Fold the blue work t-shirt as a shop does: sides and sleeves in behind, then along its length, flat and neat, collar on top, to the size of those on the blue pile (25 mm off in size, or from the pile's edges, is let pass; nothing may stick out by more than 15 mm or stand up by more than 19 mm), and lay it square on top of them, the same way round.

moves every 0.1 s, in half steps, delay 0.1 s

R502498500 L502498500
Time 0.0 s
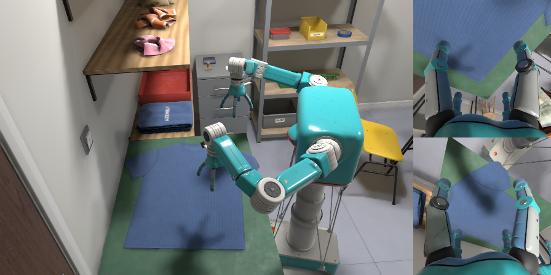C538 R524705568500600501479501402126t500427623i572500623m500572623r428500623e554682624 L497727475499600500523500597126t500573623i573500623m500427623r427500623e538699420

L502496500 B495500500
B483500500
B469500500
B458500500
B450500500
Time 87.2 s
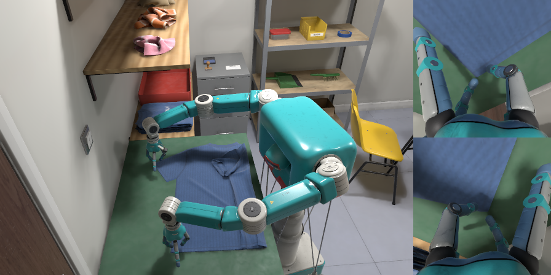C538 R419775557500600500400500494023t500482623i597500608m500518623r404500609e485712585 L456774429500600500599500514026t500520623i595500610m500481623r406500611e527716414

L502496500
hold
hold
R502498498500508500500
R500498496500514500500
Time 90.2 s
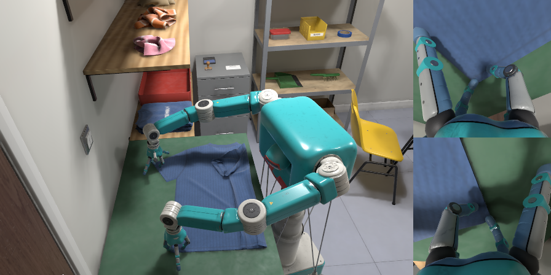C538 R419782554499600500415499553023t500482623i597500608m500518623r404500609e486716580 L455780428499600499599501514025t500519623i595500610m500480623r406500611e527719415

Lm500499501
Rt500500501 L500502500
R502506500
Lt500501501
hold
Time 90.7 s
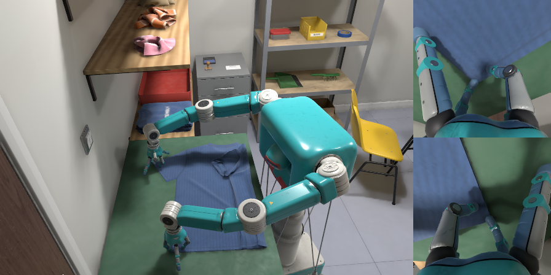C538 R419782554499600500415499553023t500482623i597500608m500518623r404500609e486716580 L455780428499600499599501514025t500519623i595500610m500480623r406500611e527719416

hold
Rt500505500m500495500 Lt500495500m500505500r497500498
Lt500494500
Rt500502500m500495500 L500502500m500506500
Rt500499500m500494500 L500502500t500500499m500506499
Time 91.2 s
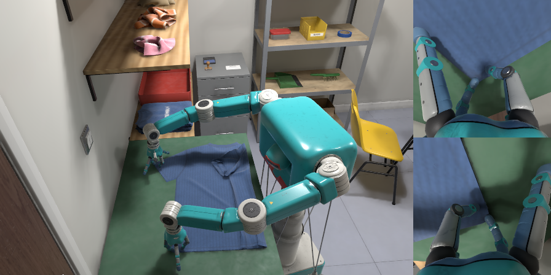C538 R419782554500600500415500553018t500485624i597500608m500516623r404500609e486716579 L456780428499600500599501514019t500516624i595500610m500483624r405500609e527719416

R500506502 Lm500506499
Rm500494500 Lm500506500
Rm500494499 Lm500505500
Rm500494499 Lm500505500
R504506500m500494499 L502502500m500506499
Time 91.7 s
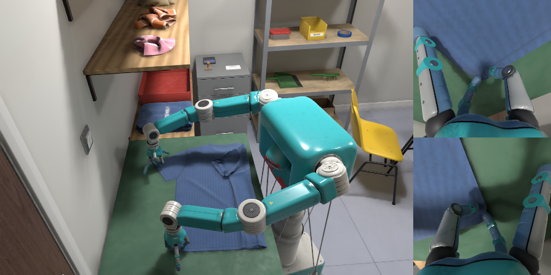C538 R419782554500600500415500553013t500483624i597500608m500510623r404500609e486716579 L455780428499600499599501514014t500517623i595500610m500490624r404500608e527719415

Rm500495500 Lm500506499
Rm500495501 Lm500506499
Rm500494503 L502502500m500506502
Rt500502499m500494501 Lm500506502
Rt500513494i498500502m500485489r501500501 L502504500t500495499i501500499m500510498
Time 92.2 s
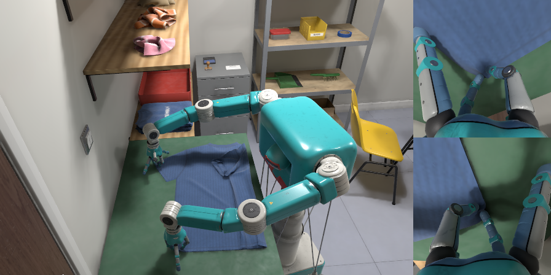C538 R419781554499600500415499553006t500483624i597500608m500503625r404500609e486716580 L455779428499600499599501514008t500517623i595500610m500496625r404500608e527719415

Rt500522488i496500504m500474475r504500503 Lt500485493i499500501m500520483r504500503
Rt500525484i493500505m500470466r506500505 Lt500477486i496500503m500530469r505500504
Ri494500505m500469468 Lt500476484i494500505m500532467r505500504
Ri495500504r505500504 Li494500504m500532469r505500504
Rt500521486i494500504m500468469r505500504 Lt500479486i495500504r505500504
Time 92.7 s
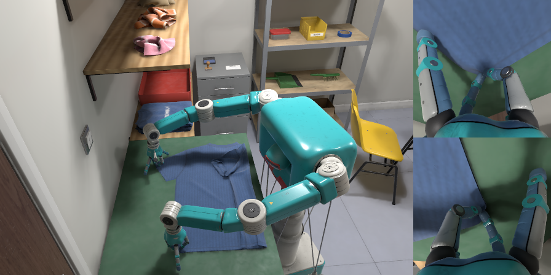C538 R419782554500600500415499553000t500489621i590500613m500502623r409500613e486716580 L455780428499600499599501514000t500512621i591500613m500500623r408500612e527719415

Rr506500504 Li494500504r506500504
R502502500i495500503 L502500500i494500504r506500504
R506492500500498500500i494500503 L502494500i496500502r506500504
R510478500498494500500i494500503r503500502 L502488500500500498500i497500502r506500503
R516462501498492500500i494500503r504500502 L506480500i497500502r506500503
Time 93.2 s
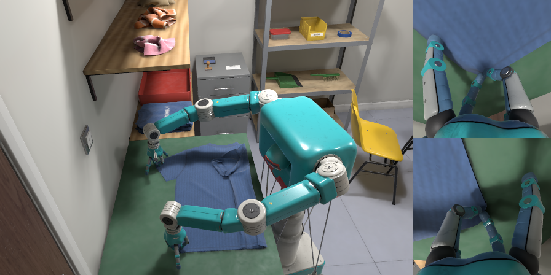C538 R420781554500600500415500552000t500489621i582500619m500502623r416500618e486716581 L455779428500600499599500514000t500512621i583500618m500500623r417500618e527718415

R524454501500490500500i495500503 L508476500502502500500i496500502r505500503
R532452499500486500500i496500502 L508478498502502502500i498500501r505500502
R536452499500484502500r503500501 L508480500500502504500r504500502
R540454500500484504500r503500501 L510482500500502504500i499500500
R544454500500482504500r503500502 L512482498500500506500
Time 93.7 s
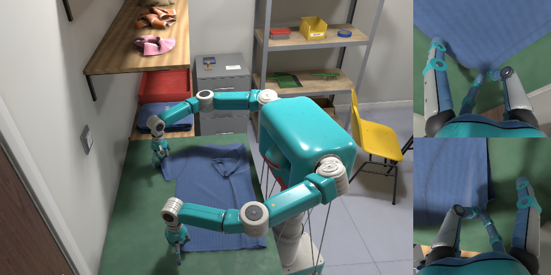C538 R427769554498600500409498541000t500489621i575500622m500502623r421500620e487710594 L457774428498600500599502513000t500512621i580500620m500500623r424500622e528716411

R548454500500482502500r503500501 L512484498500500506500i498500501
R546456500500482502500 L512484498500502504500i497500501
R544456500500484504500r501500500 L512484498500502504500
R544456500500484504500e511472530 L512484498500502504500
R546456500500482502500 L512484498500502504500
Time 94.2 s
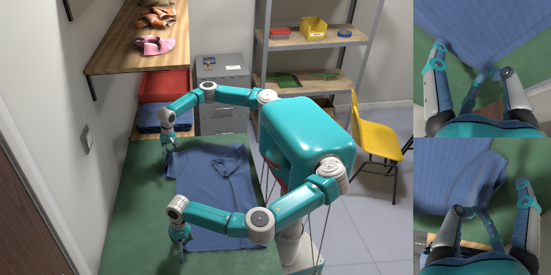C538 R440757554494600500403495525000t500489621i575500622m500502623r425500622e490705606 L460771428494600500599506512000t500512621i576500622m500500623r425500622e531715404

R546456500502482502500 L512486500500502504500
R544456500502482502500 L512486498500502504500
R544456498500484502500 L514486499500502504500
R544456498500484502500 L514488499500502504500
R544456500502482502500 L512488498500502504500
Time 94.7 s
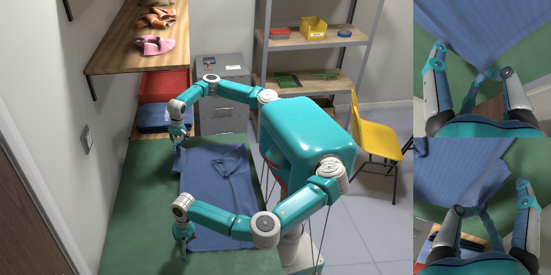C538 R452746553492600499401492509000t500489621i575500622m500502623r424500622e494698613 L463768427490599500599510510000t500512621i576500622m500500623r425500622e535714399

R540460502502484502500 L512488498
R536466499500486502500 L512490498500502504500
R530474501500490502500 L508492498
R522480499502494500500 L506494500
R510488500500496500500 L504496500
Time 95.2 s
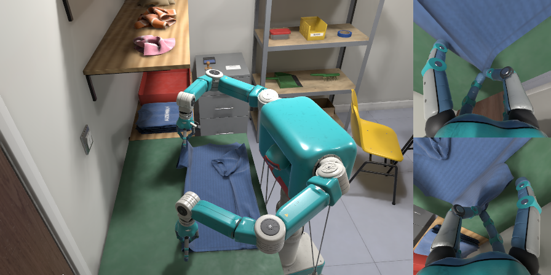C538 R461738553490599499401490496000t500489621i575500622m500502623r424500622e497693618 L465766427487599500599513508000t500512621i576500622m500499623r425500622e537713395

R504496500500498500500
L502496500
hold
hold
hold
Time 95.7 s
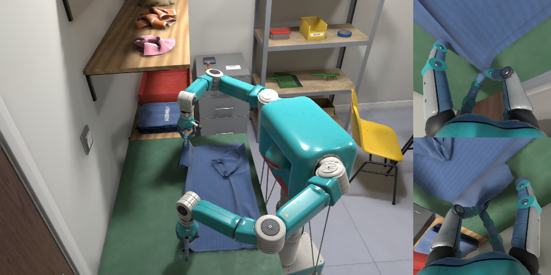C538 R462737553490599500401490495000t500489621i575500622m500502623r424500622e497693618 L466766427487599500599513508000t500512621i576500622m500499623r425500622e538713394

hold
R502496500
hold
hold
hold
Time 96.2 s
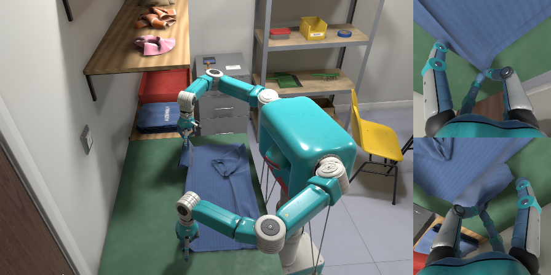C538 R462737553490599500401490495000t500489621i575500622m500502623r424500622e497693618 L466766427487599500599513508000t500512621i576500622m500499623r425500622e538713394

hold
hold
hold
hold
hold
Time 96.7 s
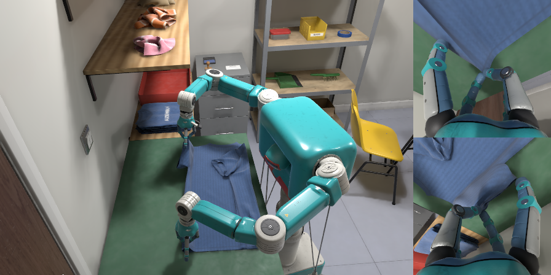C538 R462737553490599500401490495000t500489621i575500622m500502623r424500622e497693618 L466766427487599500599513508000t500512621i576500622m500499623r425500622e538713394

hold
hold
hold
hold
hold
hold
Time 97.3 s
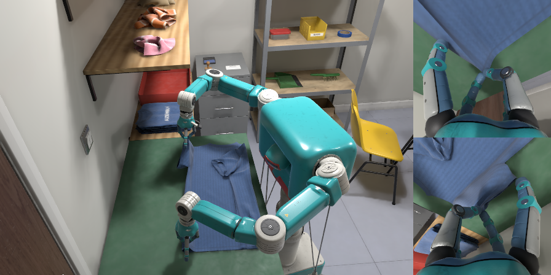C538 R462737553490599500401490495000t500489621i575500622m500502623r424500622e497693618 L466766427487599500599513508000t500512621i576500622m500499623r425500622e538713394

hold
hold
hold
hold
hold
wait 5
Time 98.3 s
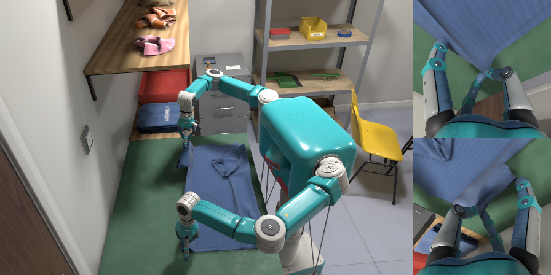C538 R462737553490599500401490495000t500489621i575500622m500502623r424500622e497693618 L466766427487599500599513508000t500512621i576500622m500499623r425500622e538713394

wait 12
B497500500
B485500500
B470500500
B460500500
B456500500
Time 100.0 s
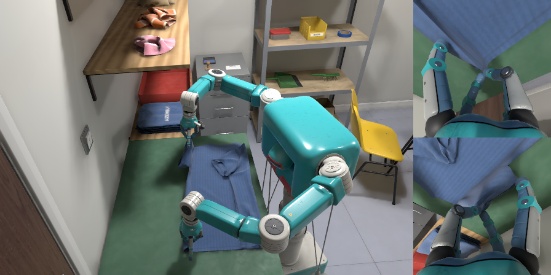C538 R468737554490600500401490495000t500489621i575500622m500502623r424500622e504693619 L472766428488599500599512508000t500512621i576500622m500499623r425500622e544713396

B461500500
B473500500
B487500500
hold
hold
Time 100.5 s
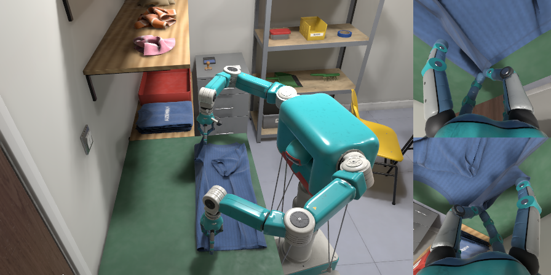C538 R485737559490599499401490495000t500489621i575500622m500502623r424500622e520693624 L489765433487599500599513508000t500512621i576500622m500499623r425500622e560713400

hold
hold
hold
hold
hold
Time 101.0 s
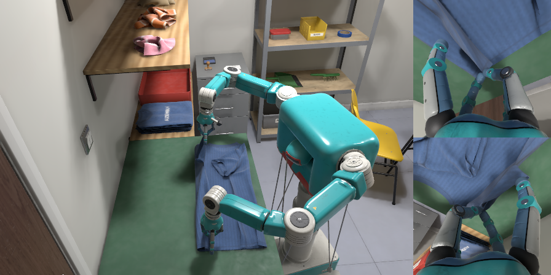C538 R485737559490599500401490495000t500489621i575500622m500502623r424500622e520693624 L489766433487599500599513508000t500512621i576500622m500499623r425500622e561713401

hold
hold
hold
R502498500
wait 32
R508502500500494500500 L504500500500500502500
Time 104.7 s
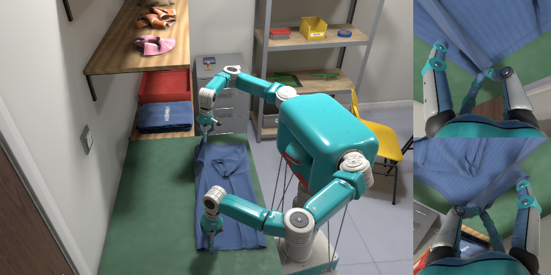C538 R485737559490599500401490495000t500490621i575500622m500502623r424500622e520693624 L488766433487599500599513508000t500512621i576500622m500499623r425500622e560713401

R514508499502486500500 L506502500500500504500
R522514499502480500500 L510502498500500506500
R528518497502476502500 L512504496500500506500
R530522497502472502500 L512506498500500508500
R532526497504470500500 L512506498500500508500
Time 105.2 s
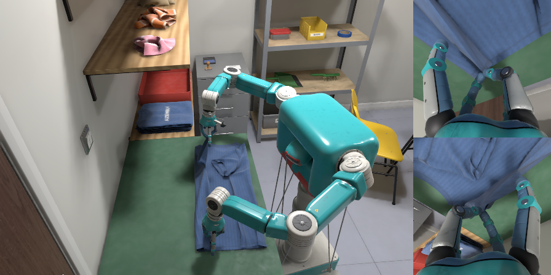C538 R489740558490599499402490481000t500490621i575500622m500502623r424500622e521694625 L490767432483599500598517508000t500512621i576500622m500499623r425500622e563714398

R534526497504468500500 L514506499500500508500
R536526495504468500500 L514506497500500508500
R536526497502472500500 L514504497500500510500
R536528497502476500500 L514506499500500510500
R536530497502482500500 L514506499500500508500
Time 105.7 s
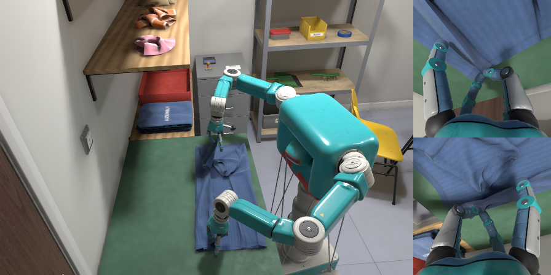C538 R498749557490599499412491453000t500490621i575500622m500502623r424500622e522697627 L493769432475597499597525508000t500512621i576500622m500499623r425500622e568716393

R536530497502488500500 L514504499500500508500
R538530497500490500500 L514506499500500508500
R538530497500492500500 L514506501498500506500
R536530499502492500500 L514504501500500506500
R530526499502492500500 L512504498500500506500
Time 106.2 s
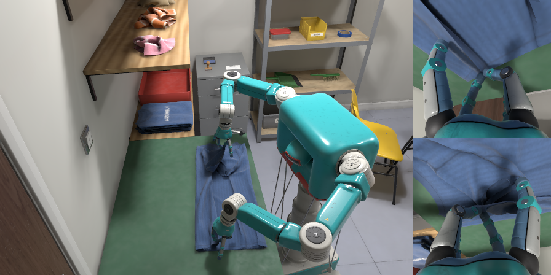C538 R508758556490599499419491442000t500490621i575500622m500502623r424500622e522702628 L496772431468595498594532508000t500512621i576500622m500499623r425500622e572718390

R526520499500494500500 L508502498500500506500
R520514501500496500500 L506500500500500504500
R510506500 L504498500
hold
R502496500
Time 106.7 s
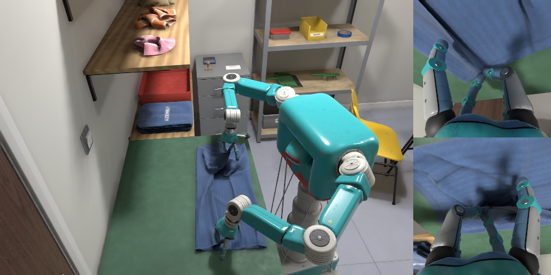C538 R513764556490599500422492438000t500490621i575500622m500502623r424500622e522705628 L498773431464593498593536509000t500512621i576500622m500499623r425500622e574719388

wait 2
L504496500
R506498500500502500500 L506492500
R512500500500504498500 L510488500500500502500
R518502501498506498500 L516486499
R522504503498508498500 L520486499498500502500
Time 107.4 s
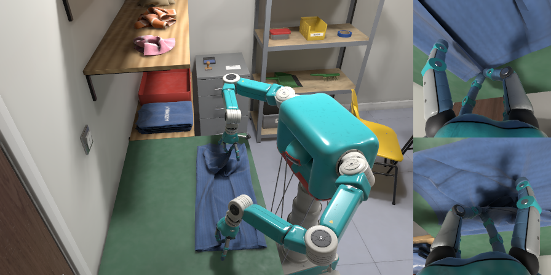C538 R515764556491600500420492440000t500490621i575500622m500502623r424500622e522705628 L499772431464593498593536509000t500512621i576500622m500499623r425500622e575718387

R524506503500510496500 L520488501498500502500
R524508503500512496500 L520492501500500502500
R522512501498512496500 L520496499500500502500
R522514501498512496500 L518498499500500504500
R522514503500512498500 L518504501
